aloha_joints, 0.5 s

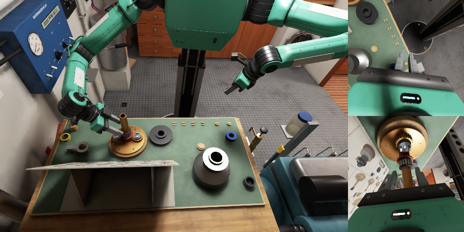R joints 26 50 -27 95 -86 93 -82, 514 -305 1037, -19 61 -77, -96 -30 0, 51. L joints 96 57 -110 138 -81 58 -43, 339 145 1143, -20 -37 -90, -89 46 1, 14. Torso joints 834. Base. Camera 980 -78 1685, -65 0 -76, -7 100 6
[1.683, 1.000, -1.918, 2.408, -1.411, 1.021, -0.752, 0.13, 0.451, 0.873, -0.475, 1.664, -1.497, 1.621, -1.434, 0.46, 0.834, 0.000, 0.000, 0.000]

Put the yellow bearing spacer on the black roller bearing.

[1.681, 1.000, -1.919, 2.408, -1.414, 1.019, -0.752, 0.13, 0.526, 0.948, -0.623, 1.661, -1.415, 1.525, -1.450, 0.46, 0.836, 0.000, 0.000, 0.000]
